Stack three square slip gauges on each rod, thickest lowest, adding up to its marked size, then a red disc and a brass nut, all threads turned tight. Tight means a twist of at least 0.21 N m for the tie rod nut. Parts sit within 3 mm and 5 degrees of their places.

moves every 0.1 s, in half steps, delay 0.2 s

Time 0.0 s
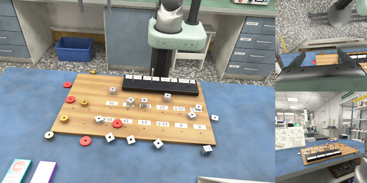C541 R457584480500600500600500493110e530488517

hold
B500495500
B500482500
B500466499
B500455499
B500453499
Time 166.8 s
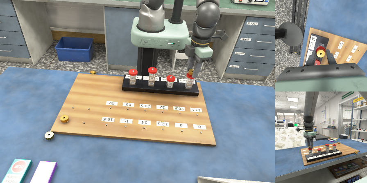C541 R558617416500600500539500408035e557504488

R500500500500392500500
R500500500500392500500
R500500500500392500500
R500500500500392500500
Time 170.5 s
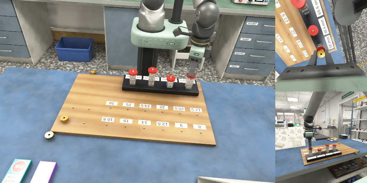C541 R558617417500600500544500590025e539501484

R501500497500608500500
R500500496500608500500
R500500496500608500500
R498500496500608500500
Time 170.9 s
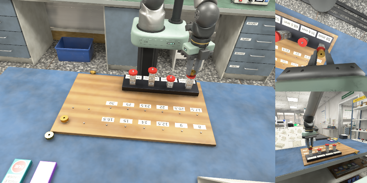C541 R558617417500600500596500528025e544501485

R498500496500608500500e536508508
R498500496500608500500
R498500496501608502500
R497500497501608502500
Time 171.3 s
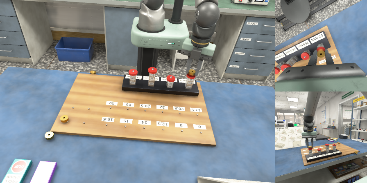C541 R558617417500600500586500448025e551502487

R497500497501608502500
R497500497500608500500
R497500497501610502500
R497500499501610502500
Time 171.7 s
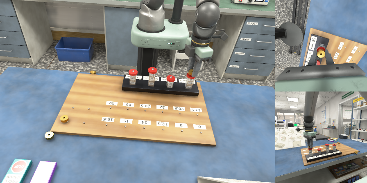C541 R558617417500600500520500402025e558504489

R497500499500606500500
R497500499500588500500
R497500499501568502500
R497500499501538502500
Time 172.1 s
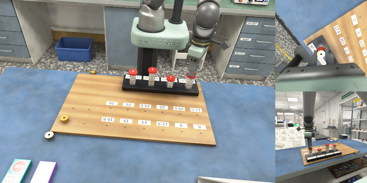C541 R558618416501600500442500419025e566507490

hold
hold
R498500501500496500510
R498500501500488500500
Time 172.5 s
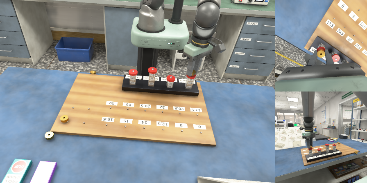C541 R558618416500600500419500442025e569509491

R498500501501468502500
R500500500501444502500e488494499
R500500500500418500500
R500500500500400500500
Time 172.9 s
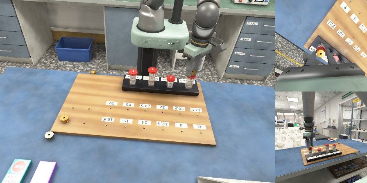C541 R558617416500600500426500432035e568508490

R500500500500394500500
R502500499500392500500
R498500501500392500500
R500500500500392500500
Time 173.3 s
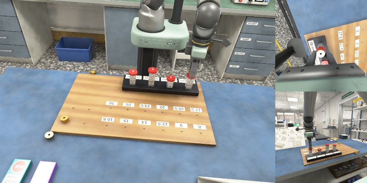C541 R558617416500600500488500401035e561505489

R500500500500392500500
R500500500502392499500
R500500500502392499500
R500500500500392500500e475496493
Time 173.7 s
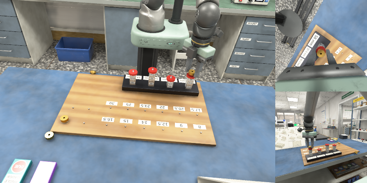C541 R558618416500600500565500424035e553503487

R500500500500392500500
R500500500500392500500
R500500500500392500500
R501500502500392500500
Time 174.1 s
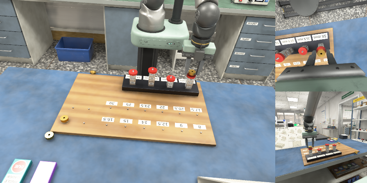C541 R558618416500600500600500497035e547502486

R500500500500392500500
R497500499500392500500
R500500500500392500500
R501500502500392500500
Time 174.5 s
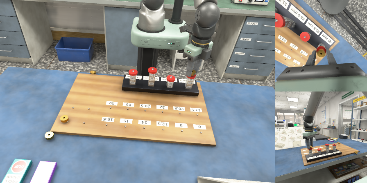C541 R558618416500600500569500572035e540501484

R500500500500394500500
R500500500500394500500e479502492
R500500500500392500500
R500500500500392500500
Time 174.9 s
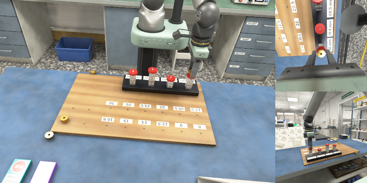C541 R558617416500600500494500600035e534501482

R498500501500392500500
R500500500500394500500
R500500500500410500500
R500500500500432500500
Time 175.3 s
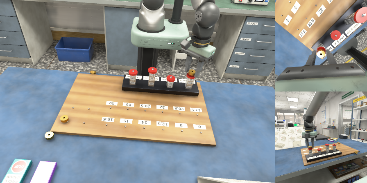C541 R558617416500600500423500563035e528502480

R502500499500464500500
R500502500500488500500
hold
R500500500
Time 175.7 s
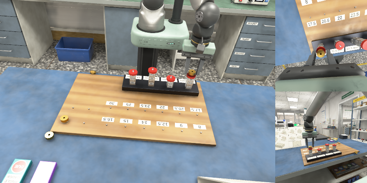C541 R558617416500600500401500517035e524503479

R500498500500502500465
R500500500500506500500
R500500500500512500500
R500500500500532500500
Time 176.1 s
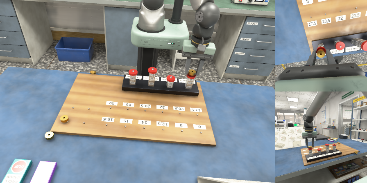C541 R558618416500600500401500516025e524503479

R500500500500556500500
R500500500500580500500
R500500500500600500500
R500500500500608500500e533494512
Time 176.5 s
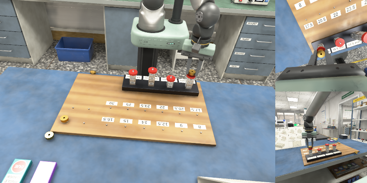C541 R558618416500600500408500540025e526503479

R500500500500608500500
R500500500500608500500
R500500500500608500500
R500500500500608500500
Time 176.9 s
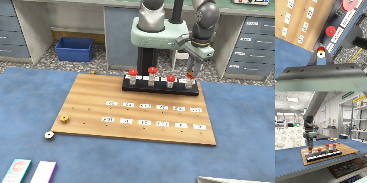C541 R558618416500600500464500593025e532501482

R501500497500608500500
R501500497500608500500
R501500497500608500500
R501500497500608500500
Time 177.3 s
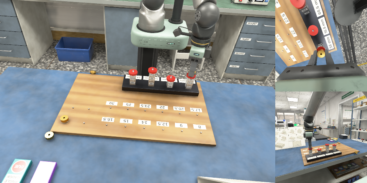C541 R558618417500600500544500590025e538501483

R501500497500608500500e534502509
R499500498500608500500
R498500496500608500500
R498500496500608500500
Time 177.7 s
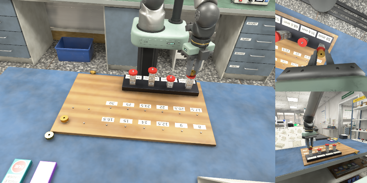C541 R558618417500600500596500528025e545501485

R498500496500608500500
R498500496500608500500
R498500496500608500500
R498500496500608500500
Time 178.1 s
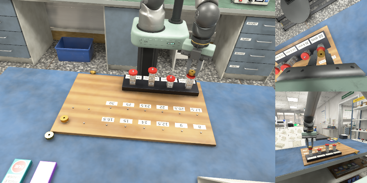C541 R558618417500600500586500448025e551502487

R497500497501608502500
R497500497501608502500e542514510
R497500499501608502500
R497500499501608502500
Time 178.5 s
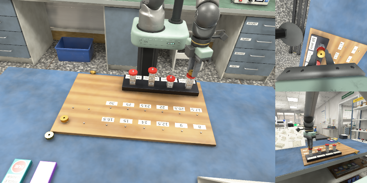C541 R558618417501600500520500402025e558504488

R497500499501606502500
R497500499500590500500
R497500499500568500500
R497500499501538502500
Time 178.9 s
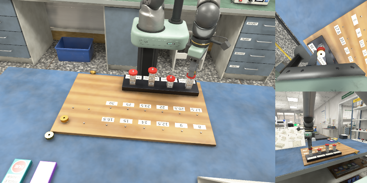C541 R558618416500600500442500419025e566507490

hold
hold
R498500501500496500510
R498500501500488500500
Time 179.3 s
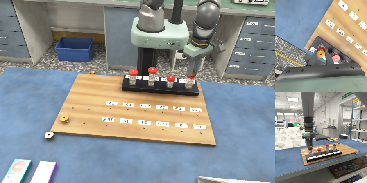C541 R558618416500600500419500442025e570509491

R498500501500466500500
R500500500500442500500
R500500500500420500500
R500500500500402500500
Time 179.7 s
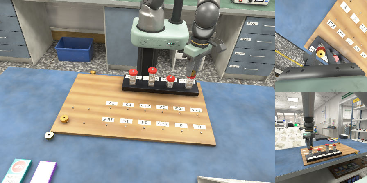C541 R558618416500600500427500432035e568508490

R500500500500394500500
R500498500500392500500
R500500500500392500500
R500500500500392500500
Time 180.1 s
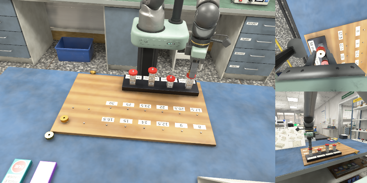C541 R558618416500600500488500401035e561505489

R500500500500392500500e475492493
R500500500500392500500
R500500500500392500500
R500500500500392500500
